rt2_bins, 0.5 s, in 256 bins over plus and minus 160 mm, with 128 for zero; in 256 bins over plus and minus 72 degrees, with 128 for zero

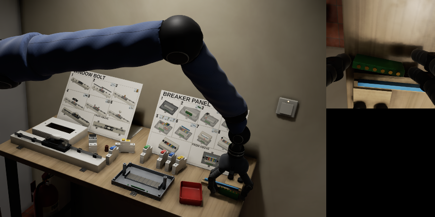R 68 -1044 30, 7 -4 -100, 46 89 -1, 89, tips 0 -57 176, 15 55 178, -15 55 178. Base. Camera -966 -582 829, 90 -15 -40, -12 -99 9

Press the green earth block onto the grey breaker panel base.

0 128 128 127 128 128 128 142 128 138 128 128 118 128 128 118 128 128 128 128
